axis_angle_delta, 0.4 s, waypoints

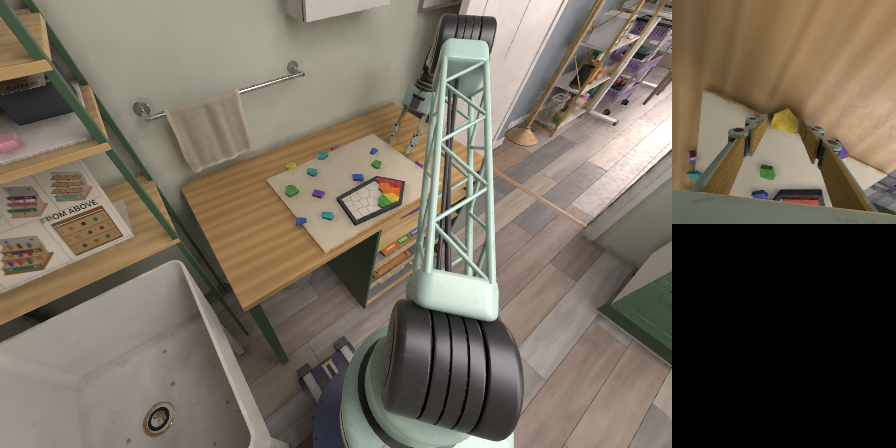R 718 -716 40, 1 30 -95, -96 -27 -9, 66. Base. Camera 41 164 784, 50 -38 -77, -60 -80 0

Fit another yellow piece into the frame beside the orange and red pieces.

position: 0.1 0.0 0.0; gripper: 4.0
base: 0.0 0.0 0.0
